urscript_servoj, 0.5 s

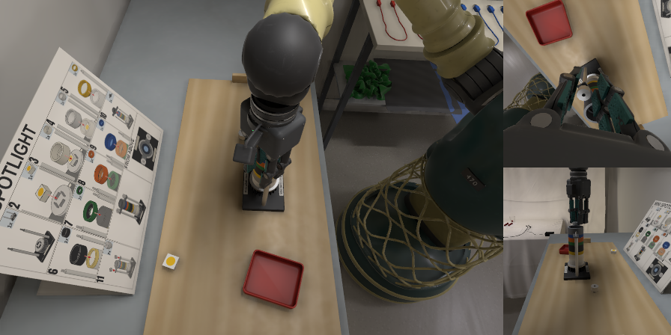R joints 135 34 60 93 -54 -87 31, 744 -143 214, 0 1 -100, 29 -96 -1, 30. Torso joints 414. Camera 895 86 655, -25 -46 -85, -91 41 5
servoj([2.3514, 0.5875, 1.0474, 1.6204, -0.9432, -1.5203, 0.5470])
rq_move(187)
set_torso([0.414])

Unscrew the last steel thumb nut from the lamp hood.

servoj([2.3209, 0.5967, 1.0967, 1.6239, -0.9658, -1.5453, 0.2885])
rq_move(217)
